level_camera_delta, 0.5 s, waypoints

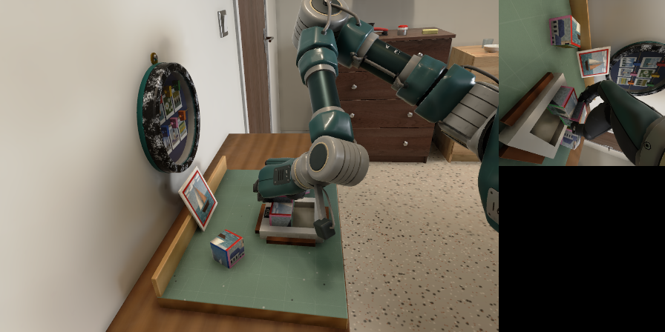R 38 388 581, 14 71 69, -98 1 18, 40, tips 15 16 124, 23 72 125, 6 71 126, -10 42 56, -22 41 51. Camera 478, -4 47 88, 100 8 0

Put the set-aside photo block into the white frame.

R499516501500500500485t501515497i499493499m499491498r500500500l500500500
